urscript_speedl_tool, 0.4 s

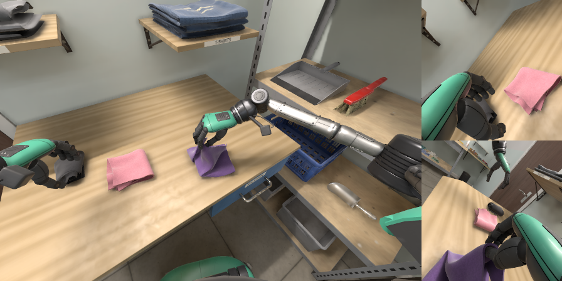R -13 406 345, -39 92 -9, -89 -40 -22, 0, tips 15 42 123, 20 57 125, 4 57 125, -13 52 122, -27 54 109. L -351 354 215, -1 99 15, 5 15 -99, 57, tips 15 -11 124, 21 -83 125, 4 -82 125, -13 -83 122, -28 -86 110. Base. Head -12 42. Camera 1318, 2 74 67, 100 -2 0

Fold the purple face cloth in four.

speedl(in_tool([0.006, 0.094, 0.069, 0.26, 0.00, 0.01]), a=5) # right
rq_move(255) # right
set_thumb([0.000, 0.000, 0.000]) # right
set_index([0.000, 0.000, 0.000]) # right
set_middle([0.000, 0.000, 0.000]) # right
set_ring([0.000, 0.000, 0.000]) # right
set_little([0.000, 0.000, 0.000]) # right
speedl(in_tool([0.000, 0.000, 0.000, 0.00, 0.00, 0.00]), a=5) # left
rq_move(105) # left
set_thumb([0.000, 0.000, 0.000]) # left
set_index([0.000, 0.000, 0.000]) # left
set_middle([0.000, 0.000, 0.000]) # left
set_ring([0.000, 0.000, 0.000]) # left
set_little([0.000, 0.000, 0.000]) # left
set_base([0.000, 0.000, 0.000])
set_head([0.00, 0.00])
